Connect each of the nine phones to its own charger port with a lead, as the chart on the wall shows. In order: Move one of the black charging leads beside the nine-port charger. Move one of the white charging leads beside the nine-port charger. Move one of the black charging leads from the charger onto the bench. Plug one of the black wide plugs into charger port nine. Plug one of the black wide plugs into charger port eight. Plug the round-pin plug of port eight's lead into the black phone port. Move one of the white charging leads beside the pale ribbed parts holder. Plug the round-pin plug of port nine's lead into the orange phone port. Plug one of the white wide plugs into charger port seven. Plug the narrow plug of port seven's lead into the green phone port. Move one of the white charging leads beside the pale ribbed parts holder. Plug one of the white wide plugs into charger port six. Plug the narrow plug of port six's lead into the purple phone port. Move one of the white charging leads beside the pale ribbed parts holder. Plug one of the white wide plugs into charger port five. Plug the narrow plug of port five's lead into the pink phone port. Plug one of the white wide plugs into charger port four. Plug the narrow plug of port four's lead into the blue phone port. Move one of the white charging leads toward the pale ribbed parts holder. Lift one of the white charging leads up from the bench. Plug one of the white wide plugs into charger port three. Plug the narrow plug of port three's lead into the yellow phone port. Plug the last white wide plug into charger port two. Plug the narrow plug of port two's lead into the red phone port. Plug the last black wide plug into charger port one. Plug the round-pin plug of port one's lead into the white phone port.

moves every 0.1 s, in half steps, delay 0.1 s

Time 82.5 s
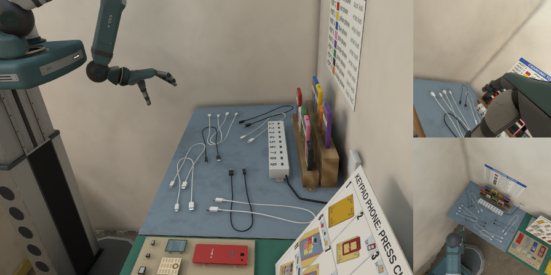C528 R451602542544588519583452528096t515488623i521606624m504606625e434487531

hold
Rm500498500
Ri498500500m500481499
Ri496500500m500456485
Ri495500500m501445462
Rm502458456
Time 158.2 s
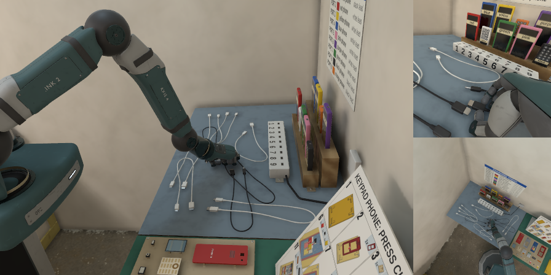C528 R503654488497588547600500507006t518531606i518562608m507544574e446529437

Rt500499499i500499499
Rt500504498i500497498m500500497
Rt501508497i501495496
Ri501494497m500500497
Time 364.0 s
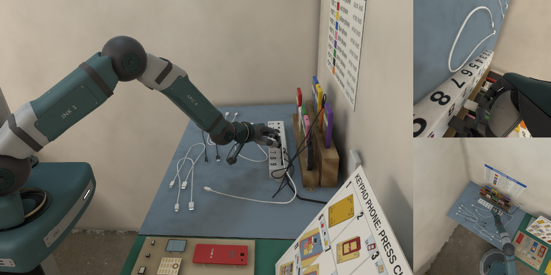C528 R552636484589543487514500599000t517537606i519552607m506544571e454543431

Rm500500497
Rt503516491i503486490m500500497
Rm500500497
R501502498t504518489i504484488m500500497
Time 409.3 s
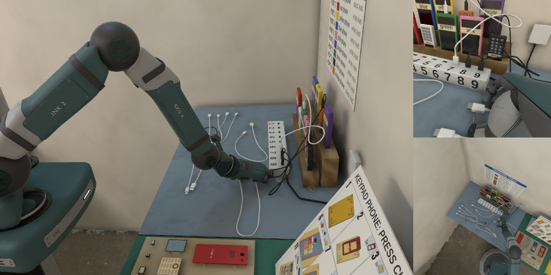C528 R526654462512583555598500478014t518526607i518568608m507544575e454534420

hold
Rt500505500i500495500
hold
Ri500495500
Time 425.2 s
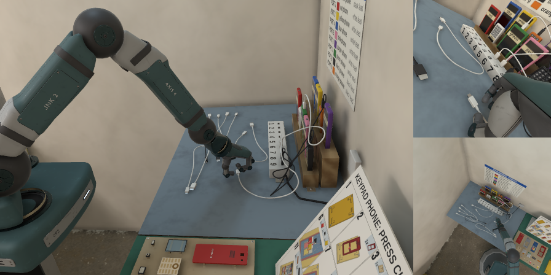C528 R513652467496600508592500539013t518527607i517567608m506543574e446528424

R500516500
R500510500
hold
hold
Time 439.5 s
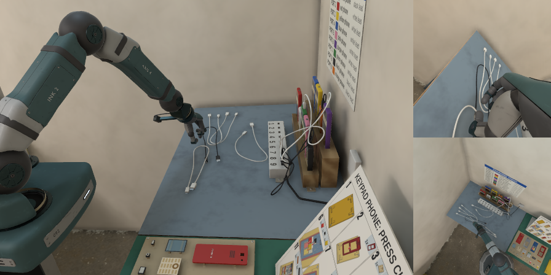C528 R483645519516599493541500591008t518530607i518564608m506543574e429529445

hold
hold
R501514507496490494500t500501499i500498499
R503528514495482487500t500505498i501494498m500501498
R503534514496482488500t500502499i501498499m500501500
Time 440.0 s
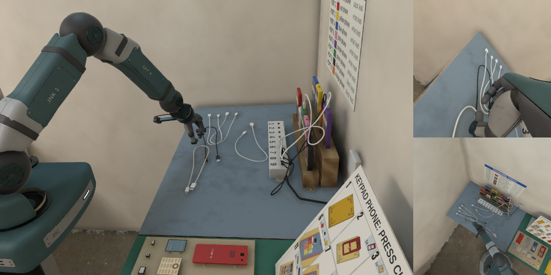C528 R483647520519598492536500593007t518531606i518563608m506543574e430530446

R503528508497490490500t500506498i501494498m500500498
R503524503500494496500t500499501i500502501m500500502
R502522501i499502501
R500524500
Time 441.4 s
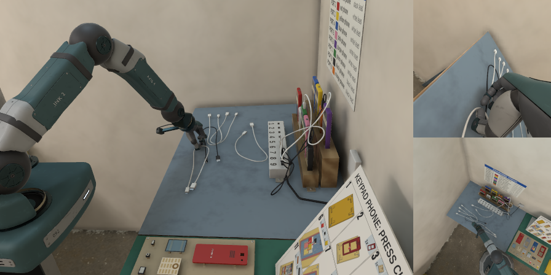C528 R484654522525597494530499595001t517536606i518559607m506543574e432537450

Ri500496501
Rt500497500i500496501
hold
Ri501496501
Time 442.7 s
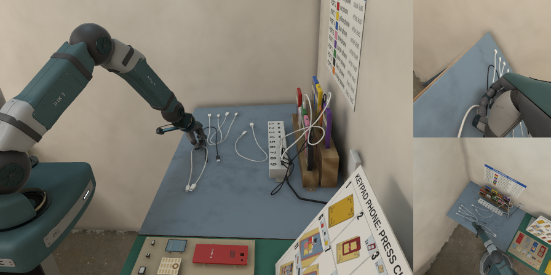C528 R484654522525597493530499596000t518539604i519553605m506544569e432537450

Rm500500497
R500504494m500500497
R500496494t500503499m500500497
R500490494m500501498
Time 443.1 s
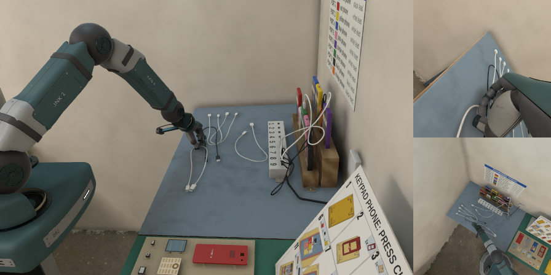C528 R484654522525597493529499596000t518539605i519553605m506544565e432537450

R502482496i500497500m500501498
R500476494t500502499i500498500
R500468489500502500500t500501500i500499501m500500501
R502456479m500500502
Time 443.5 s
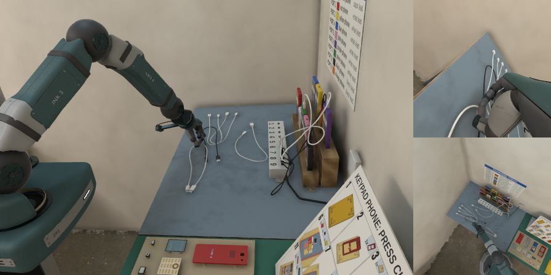C528 R484651521525597493530500596000t518539605i519552606m506545563e431534448

R502442468500504500500i500499500m500500503
R503434462499504502500t500502499
R501432461499506502500m500500502
R503434460t500503499i500498499
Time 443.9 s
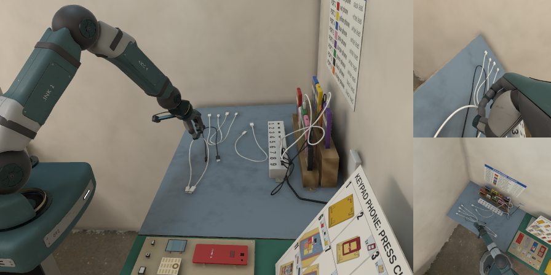C528 R484639514524597492532500595000t518539606i519552607m506545565e428526442

R503434460500504500500m500499500
R503434462500504500500m500500499
R504432465500504500500
R504428463497504501500t500502499
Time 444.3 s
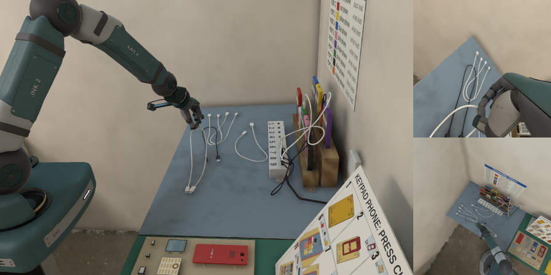C528 R484625507524597492535499594000t518539606i519552607m506544566e423516433

R503424460499506502500m500500501
R503418462500506500500
R503414462500506500500t500503499
R504412463i501497498m500500499
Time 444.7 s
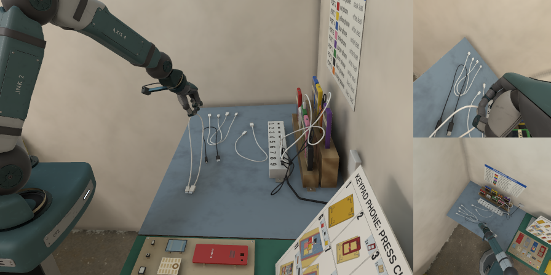C528 R484609499524597491539499592000t518539606i519552607m506544566e417508423

R504410463497504501500t501504498i501496498m500500498
R504410465499506502500t501505498
R504410465500506500500t501505497i501495497m500501498
R504410465500506500500
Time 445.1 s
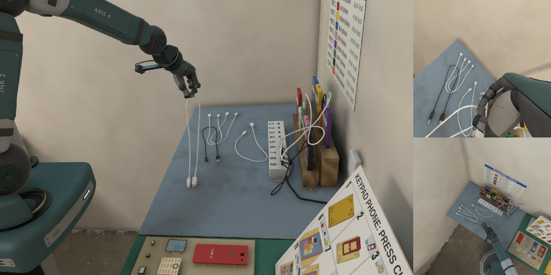C528 R485590492523597490542500591000t518539606i520552608m506544564e410502413

R504412465
R503420467500504500500t500506497
R503432471499504502500
R503458482499504502500t500504498i500496498
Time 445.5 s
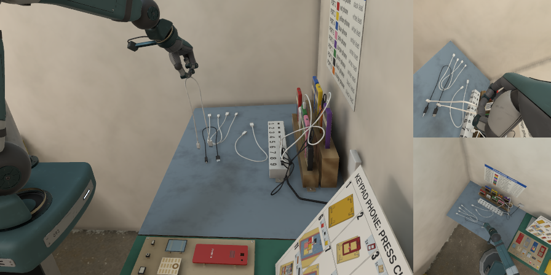C528 R485573485523597489545499589000t518540606i520552608m506545563e403499405

Rt500502499i500498499m500499501
Rm500499502
hold
Rm500500502
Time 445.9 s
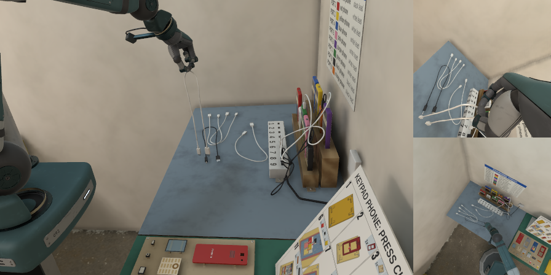C528 R485570484523597488546500589000t518539606i520552608m506544565e401498403

hold
hold
Rm500500501
hold
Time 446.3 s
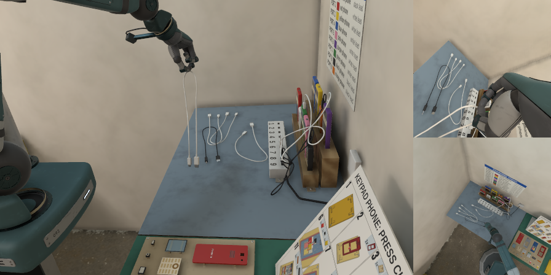C528 R485570484523597488546500589000t518539606i520552608m506544566e401498403

hold
hold
hold
hold
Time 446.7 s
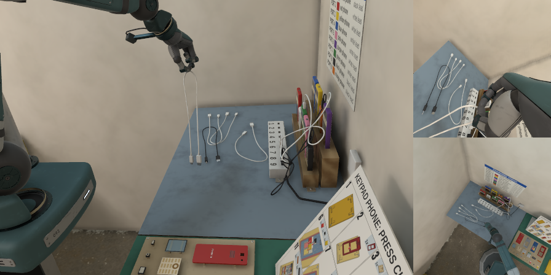C528 R485570484523597488546500589000t518539606i520552608m506544567e401498403

hold
hold
hold
hold
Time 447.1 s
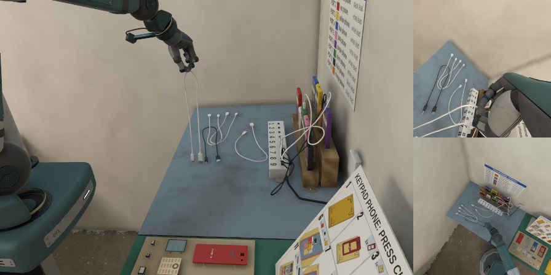C528 R485570484523597488546500589000t518539606i520552608m506544567e401498403

hold
hold
hold
hold
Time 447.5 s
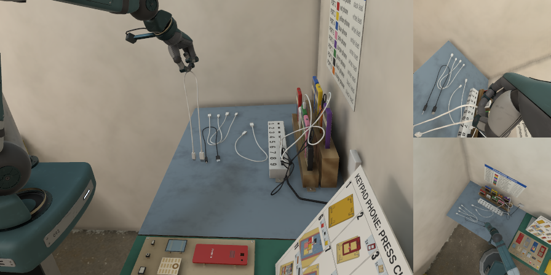C528 R485570484523597488546500589000t518539606i520552608m506544567e401498403

hold
hold
hold
R500498500498498499500
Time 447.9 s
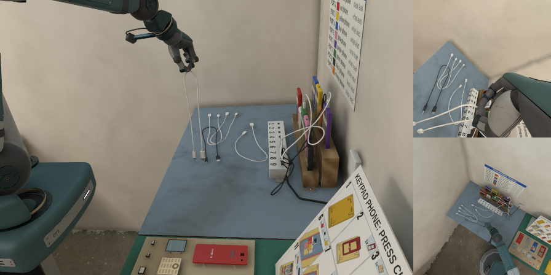C528 R485570484523597488546500589000t518539606i520552608m506544567e401498403

R510500502490490498500
R520504504482482497500
R526508504476474496500
R528508505473472498500i500497499
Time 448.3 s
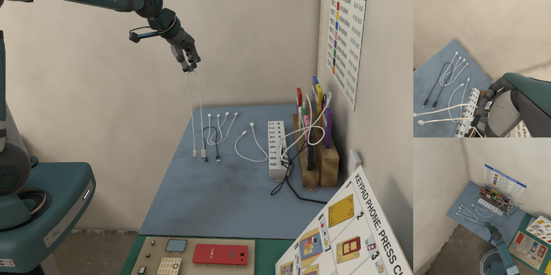C528 R488570484525595482538507592000t518539606i520552608m506544567e404499405

R528506505473470498500t500503498i500497498
R528506505475470498500t500504498i500496498m500500499
R528506505475470498500t501505497m500500498
R529506503477470499500t501506497i501495497m500500497
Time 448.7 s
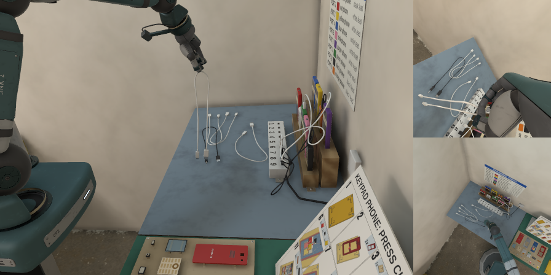C528 R494571485532590471518524595000t518539606i519552608m507544566e411502412

R531508504477468499500
R529508503476468501500m500501498
R529508503478468502500
R529510499480468502500
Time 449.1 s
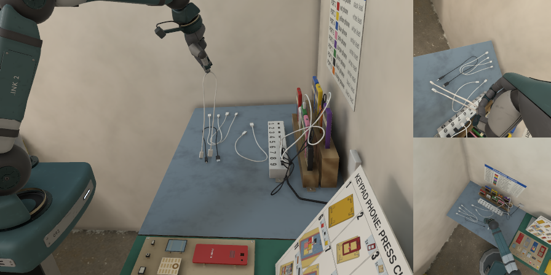C528 R500573485539585464496540591000t518539606i519552608m507545563e418506418

R530516491480468502500
R530522484481470505500
R525528471485480505500
R520532463490490503500
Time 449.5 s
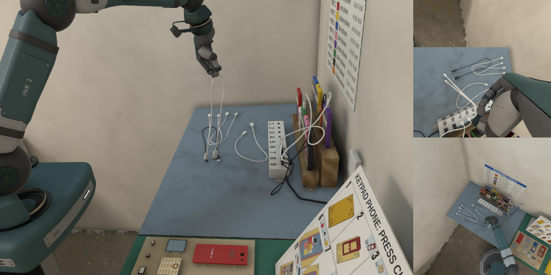C528 R506576484545581462476552582000t518539606i519552608m507545563e425512423

R510530454496498500500t501505498i501496498
R507530451498504499500t500503499i500497499m500499501
R506530448500508500500m500499502
R505530446500510500500t500503498m500499503
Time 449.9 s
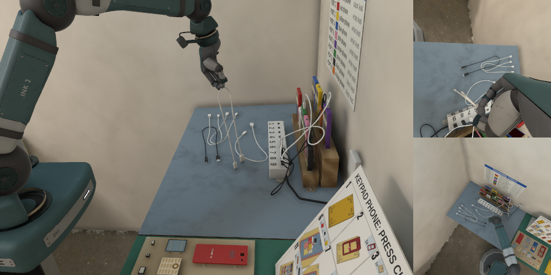C528 R509583474545580460475554580000t518539607i519552608m507545563e426511421

R504528439500510500500i501497498
R504528432500512500500m500500502
R506526429500514500500
R508524428500514500500
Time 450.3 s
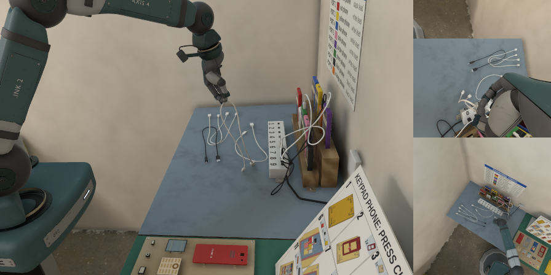C528 R509589461541580456482554582000t518539607i519552608m507544566e425508415

R506526427500514500500
R507532425499514502500
R509540421499514502500
R507546419500516500500
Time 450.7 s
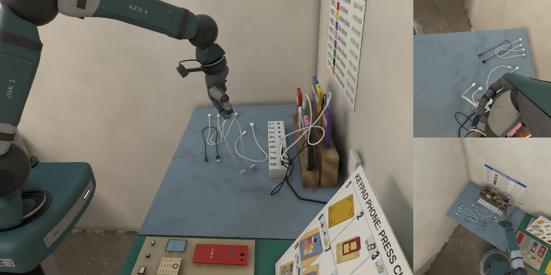C528 R510595446536580452490554583000t518539607i520552608m507544566e424506410

R507552419500516500500t500504498
R507554421500516500500
R507562425500516500500
R506564429500516500500
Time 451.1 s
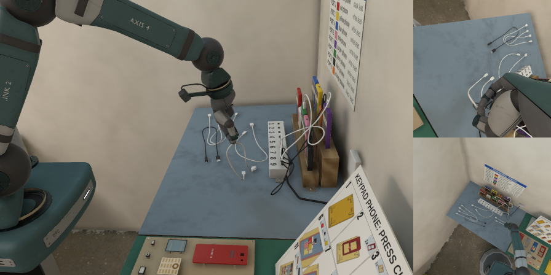C528 R512606430531580448499554584000t518539607i520552608m507544567e426506406

R506568433500514500500i500496498
R506572438500512500500t500505497i500495497m500500499
R506574444500512500500i501495497m500500498
R504574448500512500500t501506497m500500497
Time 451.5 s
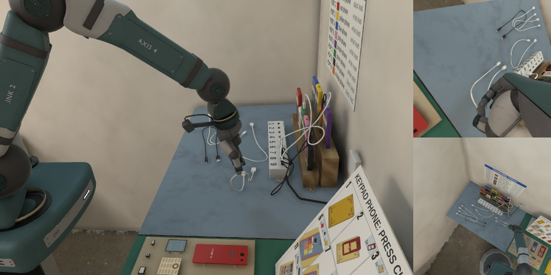C528 R513618418526580446507554584000t518539607i519552608m507544566e431509403

R504574454500510500500t501507496i501494496
R502574460501508498500m500501498
R503568467501506498500
R502560475500506500500
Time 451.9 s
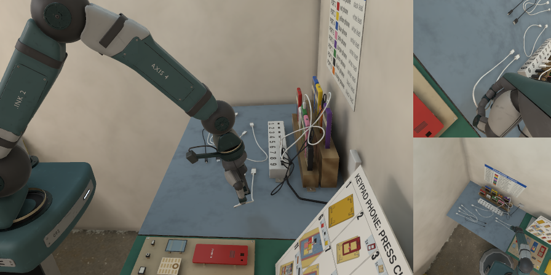C528 R513636408521580444514554583000t518540607i519552608m507545563e440514402

R500552478500504500500t501506497i501495497
R501548483500504500500t501504498i501496498
R500544485i501497498m500499502
R501542487500502500500m500499503
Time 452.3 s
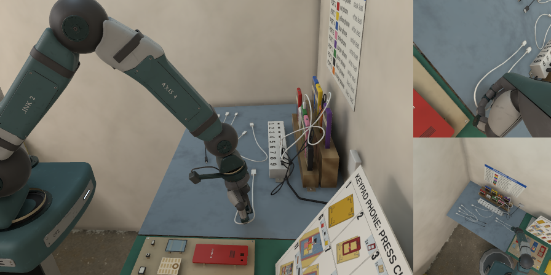C528 R513647404519580443517554582000t518540607i519552608m507545563e446519401

R501526492500502500500
R502510496t500503498m500500502
Rt500504498
Ri500496498
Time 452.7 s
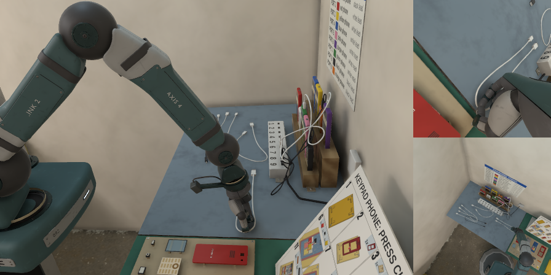C528 R514651402519580443517554582000t518539607i520552608m507544566e450522400

Rt500505497
Rt500501498i500500498m500500501
Rt500494500i499507499m500499505
Rt500491500i499512500m500501505
Rt500490501i498513501
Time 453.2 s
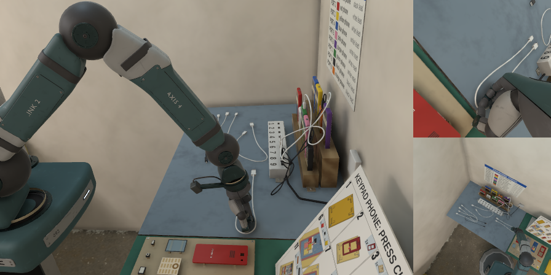C528 R514651402519580443517554582000t518537606i519553606m507544569e450523400

Rt500494500i498513502m500500502
Ri498512502m499500502
Ri498511503
R499504497i498511503m500500502
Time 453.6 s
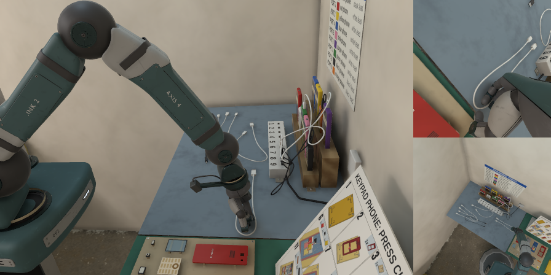C528 R514650403519580443518554582008t518529606i518561606m506544572e449522400

R500498496
R500488496i498510503m500499501
R500476494
R500462494500502500500i500501501
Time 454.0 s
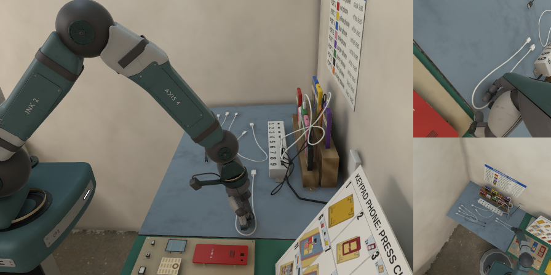C528 R513649403519580443517554582013t518529606i517571609m506544574e448521401

R498452495503508499500i501494499
R495450496506518496500i501493499
R491458496511534494500
R488466497516550492500
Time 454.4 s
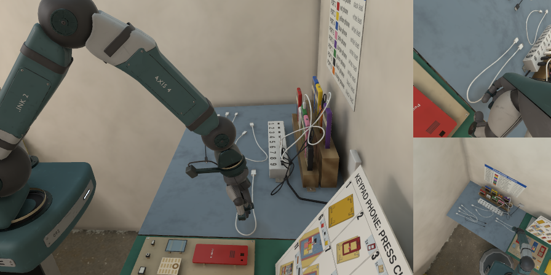C528 R513639402515581444526552582011t518529606i517567608m506544574e443516399

R484472496520558489500
R484472496522560488500
R482474497524560488500
R482474497526562489500i500499500
